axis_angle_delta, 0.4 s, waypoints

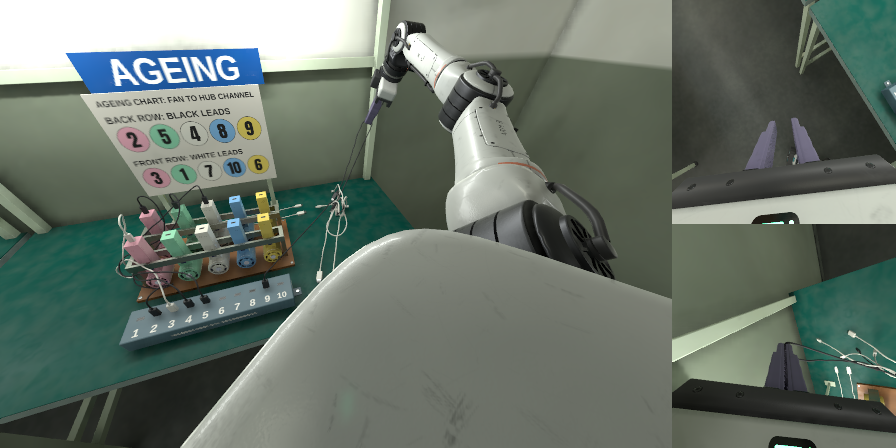R 439 -830 307, 44 -29 -85, -30 84 -45, 2. L 385 354 285, 23 11 -97, 42 -91 0, 28. Base. Head -59 42. Camera 113 -71 557, 39 -63 -67, -85 -52 0

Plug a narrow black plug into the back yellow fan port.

right position: -1.1 -0.4 6.6; rotation: -0.81 -0.57 -0.11 3.6; gripper: 0.0
left position: 0.0 0.0 0.0
base: 0.0 0.0 0.0
head: 0.1 0.0
